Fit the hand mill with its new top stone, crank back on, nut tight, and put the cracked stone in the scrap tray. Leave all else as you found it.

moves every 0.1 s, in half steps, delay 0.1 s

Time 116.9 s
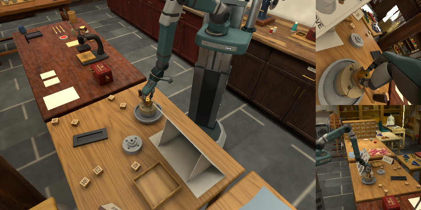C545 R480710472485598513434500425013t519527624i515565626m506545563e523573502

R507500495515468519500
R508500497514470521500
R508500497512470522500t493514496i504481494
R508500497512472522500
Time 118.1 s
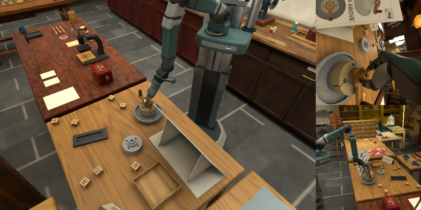C545 R481709471458589518461500408012t510528624i517565626m506545563e524574499

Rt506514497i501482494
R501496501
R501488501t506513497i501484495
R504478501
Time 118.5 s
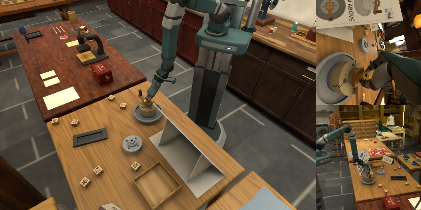C545 R481709471458589518461500408013t512527624i516564626m506545563e524573499

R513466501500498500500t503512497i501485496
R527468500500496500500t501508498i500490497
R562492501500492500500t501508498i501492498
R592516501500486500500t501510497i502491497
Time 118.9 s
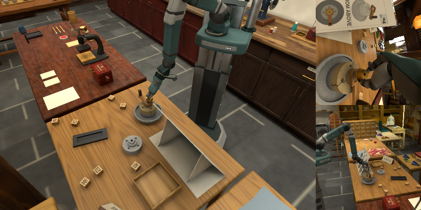C545 R486703472458589517463500407013t515526624i515563625m506545562e528568499

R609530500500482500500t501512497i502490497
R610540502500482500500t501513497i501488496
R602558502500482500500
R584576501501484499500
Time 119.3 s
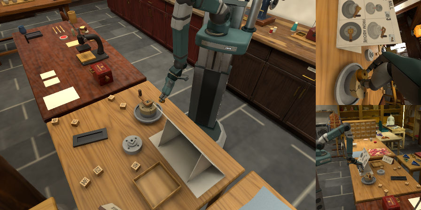C545 R507710472456589512474500403012t515527624i515563625m506545562e531576490

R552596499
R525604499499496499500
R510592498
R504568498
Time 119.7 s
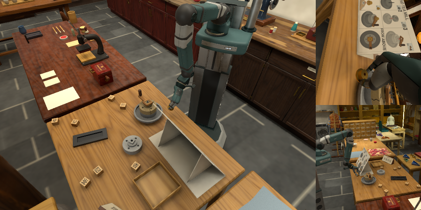C545 R517730472456589509480500402012t515527624i515563625m506545562e530597482

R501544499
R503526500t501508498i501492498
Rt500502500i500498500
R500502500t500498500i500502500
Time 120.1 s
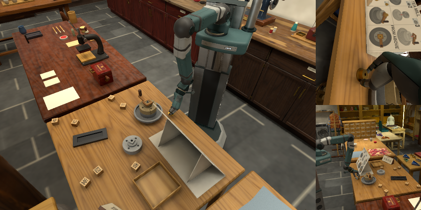C545 R517739472455589509480500402013t515526624i515563625m506545562e529604482

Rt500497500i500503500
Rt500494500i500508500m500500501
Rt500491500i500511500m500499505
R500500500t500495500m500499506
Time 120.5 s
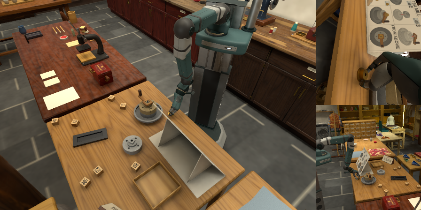C545 R517739472456589509480500402020t515522624i515569626m506545563e529604482

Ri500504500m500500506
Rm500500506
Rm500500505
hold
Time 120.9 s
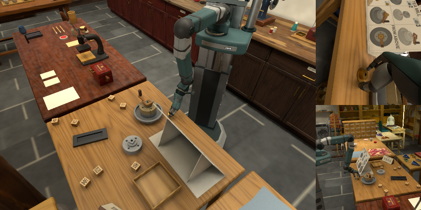C545 R517739472456589509480500402027t515518624i515575626m506544571e529604482

Rm500500502
hold
hold
R500478500
R500452500
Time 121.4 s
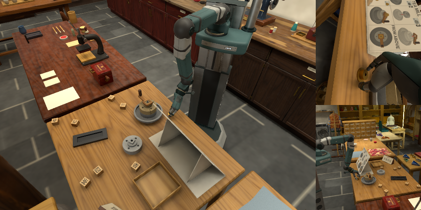C545 R517738472456589509480500402027t515518624i515575626m506544574e529603482

R500424500
R500408500
R497398500499502499500
R492400503496506499500t500495500i500506500
